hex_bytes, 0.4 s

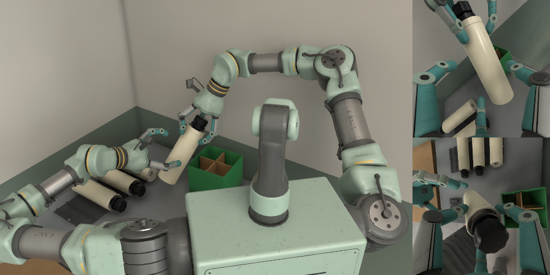R -57 637 1008, -46 89 -3, 84 45 31, 55, tips 0 -34 146, 31 18 146, -31 18 146. L -142 683 970, 69 37 62, 64 9 -76, 99, tips 0 57 147, 49 -29 147, -50 -29 146. Base. Camera 1676, -2 54 84, 100 3 0

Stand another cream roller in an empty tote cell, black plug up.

88389774F73184C71BB7980080080080080080080080080060E5737339C15152CE4E1800800800800800800800800800800800800
